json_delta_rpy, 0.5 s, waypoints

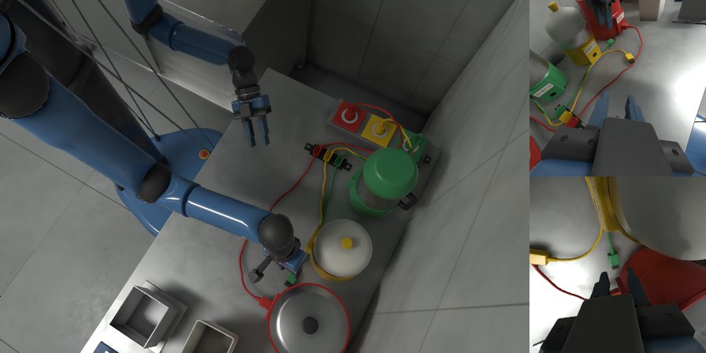R 602 -321 102, 22 -17 -96, 92 -29 26, 33. L 427 -13 133, 40 -72 -57, -90 -21 -37, 32. Base. Camera 609 -449 1174, -12 31 -94, 96 28 -4

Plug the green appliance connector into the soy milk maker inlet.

{"right": {"position": {"x": 0.3, "y": 0.0, "z": -35.0}}, "left": {"position": {"x": -0.1, "y": 0.4, "z": -35.2}, "rotation": {"roll": 0.0, "pitch": 0.2, "yaw": 0.0}}, "base": {"forward": 0.1, "left": 0.0, "turn_left": 0.0}}
